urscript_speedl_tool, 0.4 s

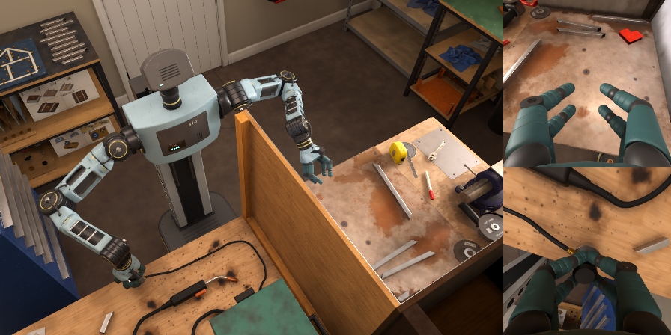R -431 1353 496, -1 100 0, -61 -1 -80, 0, tips 20 -5 127, 19 5 129, -19 11 129, -19 -16 131. L 245 1287 862, 45 70 -55, -77 0 -64, 34, tips 19 25 131, 19 -25 131, -19 -25 131, -19 25 131. Base. Camera 1454, -1 82 58, 100 2 0

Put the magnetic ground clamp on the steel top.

speedl(in_tool([-0.034, -0.045, -0.011, 0.00, 0.00, 0.70]), a=5) # right
rq_move(255) # right
set_thumb([0.000, 0.000, 0.000]) # right
set_index([0.000, 0.000, 0.000]) # right
set_middle([0.000, 0.000, 0.000]) # right
set_ring([0.000, 0.000, 0.000]) # right
speedl(in_tool([0.000, 0.000, 0.000, 0.00, 0.00, 0.00]), a=5) # left
rq_move(178) # left
set_thumb([0.000, 0.000, 0.000]) # left
set_index([0.000, 0.000, 0.000]) # left
set_middle([0.000, 0.000, 0.000]) # left
set_ring([0.000, 0.000, 0.000]) # left
set_base([0.000, 0.000, 0.000])
